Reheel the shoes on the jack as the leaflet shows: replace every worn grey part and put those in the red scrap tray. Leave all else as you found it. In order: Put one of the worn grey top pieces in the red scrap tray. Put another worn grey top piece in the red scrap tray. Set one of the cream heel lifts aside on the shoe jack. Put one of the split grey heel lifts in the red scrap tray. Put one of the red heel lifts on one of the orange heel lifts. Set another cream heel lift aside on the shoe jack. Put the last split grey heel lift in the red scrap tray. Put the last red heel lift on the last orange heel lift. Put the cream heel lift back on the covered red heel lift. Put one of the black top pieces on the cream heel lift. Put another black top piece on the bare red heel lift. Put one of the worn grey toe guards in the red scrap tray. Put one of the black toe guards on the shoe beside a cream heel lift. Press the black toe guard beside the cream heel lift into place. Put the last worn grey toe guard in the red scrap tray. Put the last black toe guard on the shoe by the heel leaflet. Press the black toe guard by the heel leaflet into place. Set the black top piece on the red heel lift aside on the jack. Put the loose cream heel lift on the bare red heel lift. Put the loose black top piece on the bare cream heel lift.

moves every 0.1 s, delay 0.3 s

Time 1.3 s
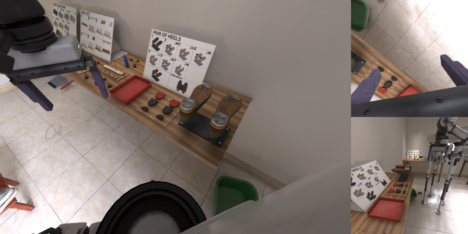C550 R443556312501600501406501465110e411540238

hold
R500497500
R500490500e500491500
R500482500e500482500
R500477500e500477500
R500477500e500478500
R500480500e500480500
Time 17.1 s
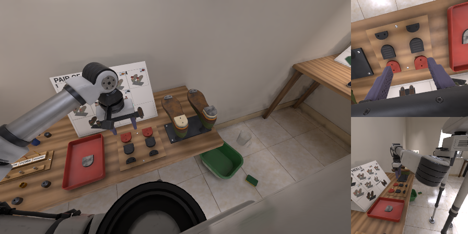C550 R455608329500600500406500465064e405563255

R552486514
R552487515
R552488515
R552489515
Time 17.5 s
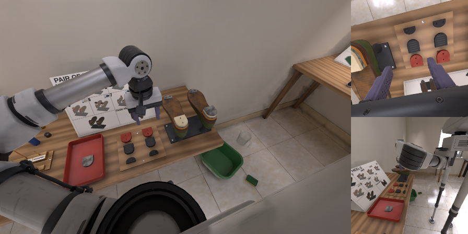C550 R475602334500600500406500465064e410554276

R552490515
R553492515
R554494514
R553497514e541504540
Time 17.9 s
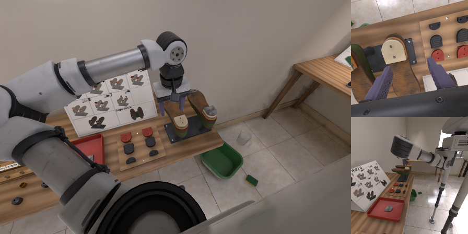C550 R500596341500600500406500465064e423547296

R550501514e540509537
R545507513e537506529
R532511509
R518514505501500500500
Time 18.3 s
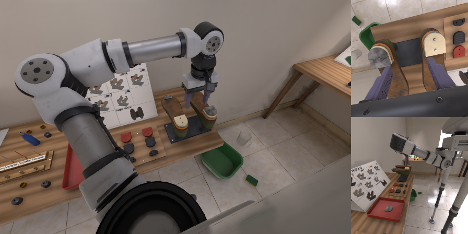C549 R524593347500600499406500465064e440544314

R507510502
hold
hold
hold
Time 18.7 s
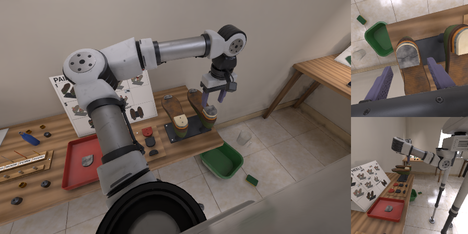C550 R538597351500600499406500465064e452545323

R500510499
R500519498
R500519498
R500514499
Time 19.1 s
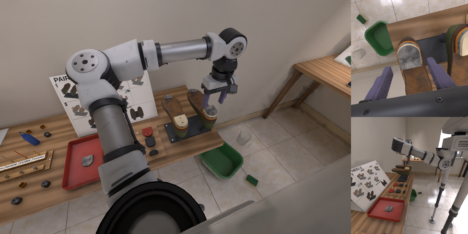C549 R539598351500600500406500465064e453546323

R500507499
hold
hold
hold
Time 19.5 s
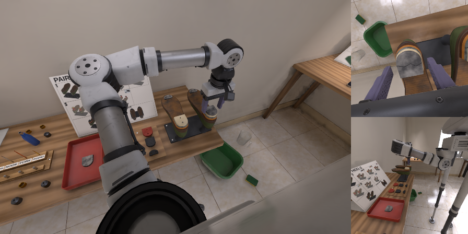C550 R539604351500600500406500465064e452549324

R500500500500500500469
hold
hold
hold
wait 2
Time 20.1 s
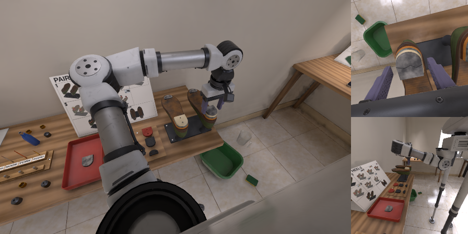C550 R539606350500600500406500465058e452549324

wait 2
R500497500
R500494500
R500486500
R497481499
R488479496
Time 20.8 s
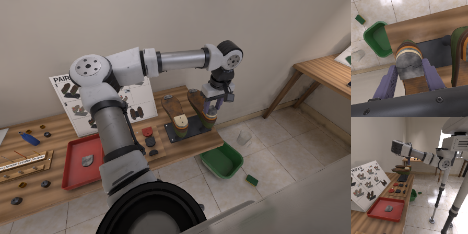C550 R539605350500600500406500465045e452549324

R475479491
R462485485
R454493482
R451499481
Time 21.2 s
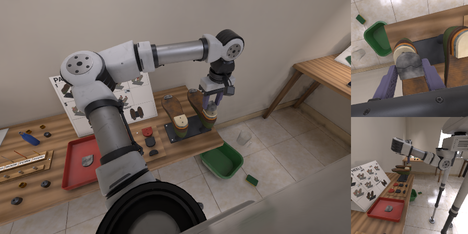C550 R536598350500600500406500465045e450546322

R450503481
R450505481
R450507481
R451508481
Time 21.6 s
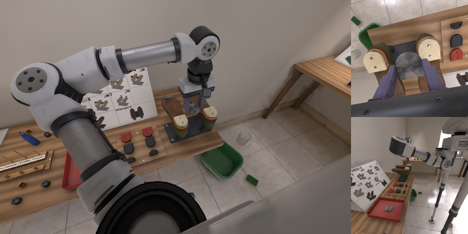C550 R515594342500600501406501465045e434546310

R451509481499500500500
R451510481e473515450
R452512481e479501443
R452512481e483502442
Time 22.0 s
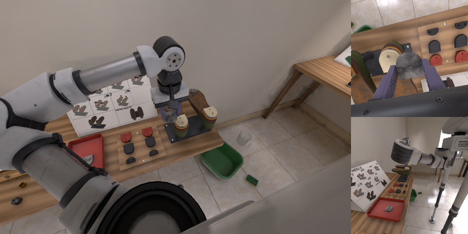C550 R494597334500600501406501465045e418553291

R452512482e486513446
R452514482e489520448
R452515482e495510447
R453515482e499501444
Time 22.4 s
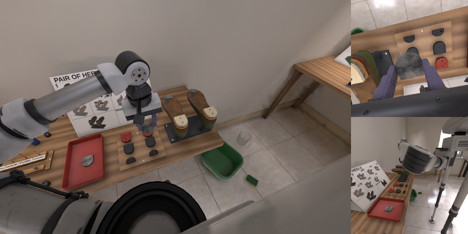C549 R472602326501600500406501465045e407557268

R453516482e502507450
R453517482e503515454
R454519482
R454520482
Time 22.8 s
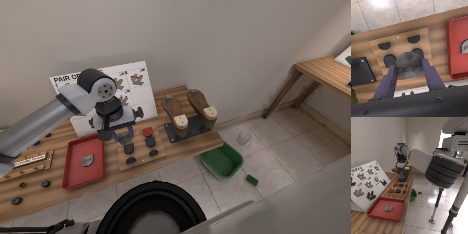C549 R451609318500600500406500465045e404562244

R455521483
R456523484
R457526484
R459530485
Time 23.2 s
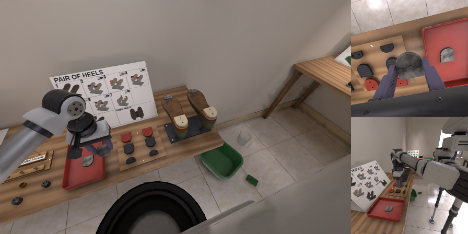C549 R434617311500600500406501465045e407570225

R463533486500500500500
R473535489
R483535493
R492532497
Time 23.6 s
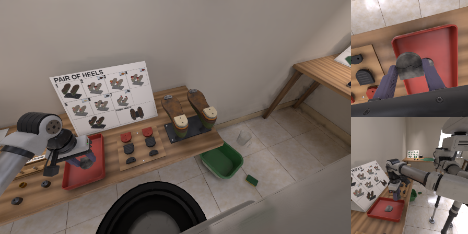C549 R413630304500600500406501465045e410577214

R498527499
R500519500
R500512500
R500506501
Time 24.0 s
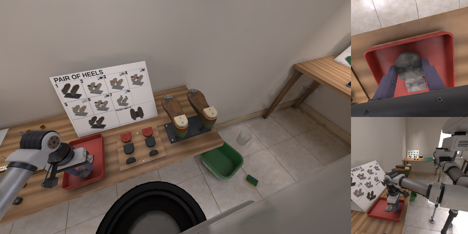C550 R406643301501600500406501465045e412584210

Re500504501
hold
hold
R500499500500500500519
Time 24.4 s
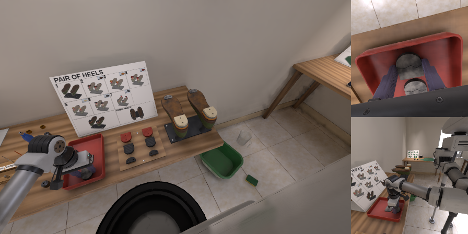C550 R406649301500600500406500465045e412587211

hold
hold
hold
hold
hold
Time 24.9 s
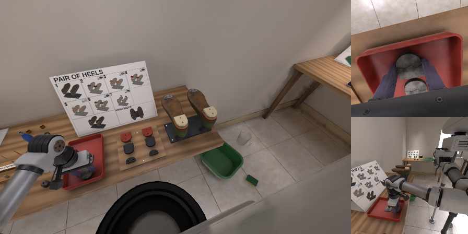C550 R406649301500600500406500465045e412587211

hold
hold
R500490500
R500478500
R502466500
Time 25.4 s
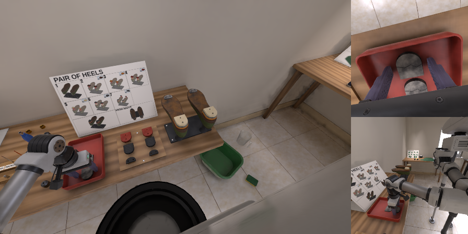C550 R406649301500600500406500465064e412587211

R505459502
R512455505
R519453508
R527455510e495479514
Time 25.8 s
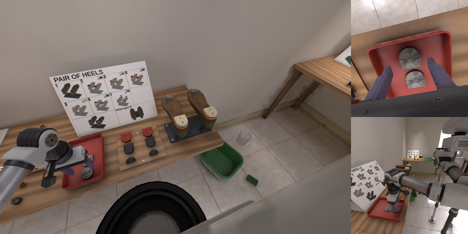C550 R407638301500600500406500465064e412582211

R533459513e494480517
R537464515e493481522
R541468516
R544474517
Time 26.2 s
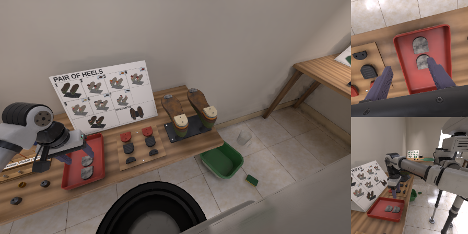C549 R416617305500600500406500465064e410571214

R546477518
R547480519
R548483519
R549486519500500500500
